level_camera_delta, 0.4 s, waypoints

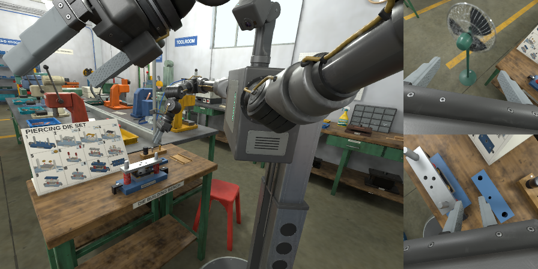R -231 353 996, -41 89 -20, -42 1 91, 30. L -168 5 256, -80 60 -3, 8 15 99, 110. Base. Camera 536, 2 29 96, 100 -6 0

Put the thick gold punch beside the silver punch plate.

R507520628499553505500 L500500500 B500500500
